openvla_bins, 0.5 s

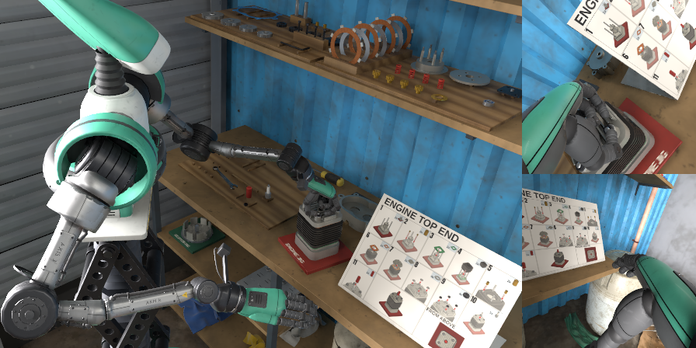R 58 318 1160, 43 53 73, 90 -16 -41, 96, tips 15 -21 118, 21 115 119, 4 116 120, -12 116 116, -28 111 97. L 175 124 1475, -4 85 53, -99 3 -13, 9, tips 18 -29 107, 18 -64 108, 7 -44 74, -10 -41 65, -21 -39 59. Base. Camera 1038, 5 -85 -52

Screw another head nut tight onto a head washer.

128 128 128 128 128 128 254 128 128 128 128 128 128 128 128 128 128 128 128 128 128 128 127 127 128 129 113 119 26 128 127 127 128 127 128 128 128 128 128 129 129 128 128 128 128 128 128
